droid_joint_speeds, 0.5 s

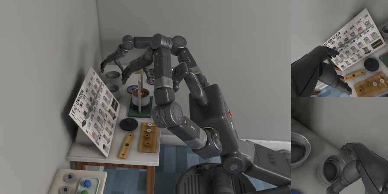R joints -12 128 44 76 109 -59 15, 688 -406 98, 0 1 -100, 100 0 0, 96, tips 15 -18 120, 21 111 121, 4 112 122, -13 113 118, -28 110 98. L joints 168 20 -71 77 99 -115 61, 477 70 350, 0 0 -100, -100 0 0, 96, tips 15 12 123, 21 -106 124, 4 -106 125, -13 -107 122, -28 -104 102. Torso joints 31. Base. Camera 343 1272 1132, 7 -81 -59, -100 -8 0

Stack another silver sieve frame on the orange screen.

[-0.02, 0.00, 0.00, -0.04, 0.01, 0.00, -0.04, 0.00, 0.000, 0.000, 0.000, 0.000, 0.000, 0.000, 0.000, 0.000, 0.000, 0.000, 0.000, 0.000, 0.000, 0.000, 0.000, 0.00, 0.00, 0.00, 0.00, 0.00, 0.00, 0.00, 0.00, 0.000, 0.000, 0.000, 0.000, 0.000, 0.000, 0.000, 0.000, 0.000, 0.000, 0.000, 0.000, 0.000, 0.000, 0.000, 0.000, 0.000, 0.000, 0.000]
